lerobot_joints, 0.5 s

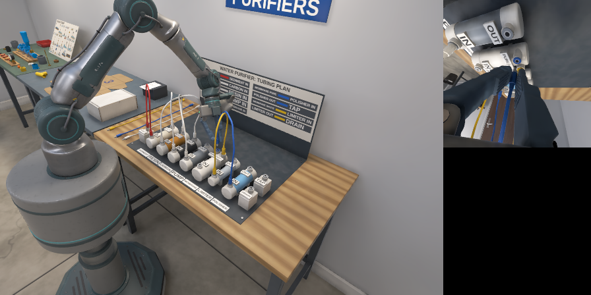R joints -3 39 101 -38 54 134, 564 -98 119, -10 -51 -86, 97 -23 3, 12. Torso joints 186. Base. Camera 56 -876 727, 46 68 -57, 84 -54 4
{"j1.pos": -2.8, "j2.pos": 39.2, "j3.pos": 101.4, "j4.pos": -38.2, "j5.pos": 54.1, "j6.pos": 133.6, "grip.pos": 13, "t1.pos": 186.4, "forward.pos": 0.0, "left.pos": 0.0, "turn_left.pos": 0.0}

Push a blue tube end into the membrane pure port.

{"j1.pos": -2.3, "j2.pos": 41.1, "j3.pos": 101.7, "j4.pos": -38.1, "j5.pos": 50.8, "j6.pos": 134.3, "grip.pos": 0, "t1.pos": 186.4, "forward.pos": 0.0, "left.pos": 0.0, "turn_left.pos": 0.0}
